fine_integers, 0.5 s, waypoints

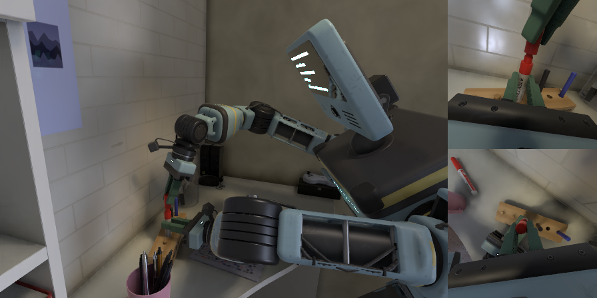R 645 -55 154, 27 20 -94, 57 -82 -1, 19. L 648 -52 75, 97 -23 -1, -23 -97 -1, 17. Base. Camera 438 605 496, 8 -96 -27, -100 -9 3
64510,-5521,15385,-28547,-8976,-4873,1859,64815,-5177,7515,21065,-2521,20941,1679,0,0,0

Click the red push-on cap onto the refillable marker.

64044,-5854,15013,-27630,-8559,-7172,35,64825,-5177,7418,21101,-2521,20901,726,1,0,0
